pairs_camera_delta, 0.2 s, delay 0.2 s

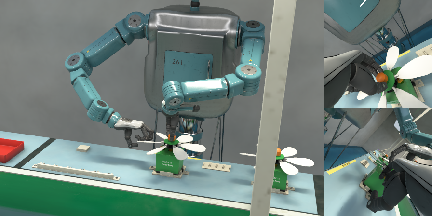R -73 146 1903, 39 90 20, 90 -33 -29, 22, tips 16 21 107, 17 73 107, 7 43 74. L 35 104 1830, -5 95 31, 7 31 -95, 23, tips 15 -28 124, 24 -67 125, 7 -65 125. Base. Camera 810, 5 -95 -31

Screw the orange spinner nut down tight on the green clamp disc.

R: position x=+0 y=+0 z=+0 grip=+1 thumb thumb_x=+0 thumb_y=+0 thumb_z=+0 index index_x=+0 index_y=+0 index_z=+0 middle middle_x=+0 middle_y=+0 middle_z=+0 | L: position x=+2 y=+1 z=+0 rotation rx=+1.9 ry=-44.4 rz=-14.8 grip=+4 thumb thumb_x=+0 thumb_y=+2 thumb_z=+0 index index_x=+0 index_y=-2 index_z=+0 middle middle_x=+0 middle_y=-2 middle_z=+0
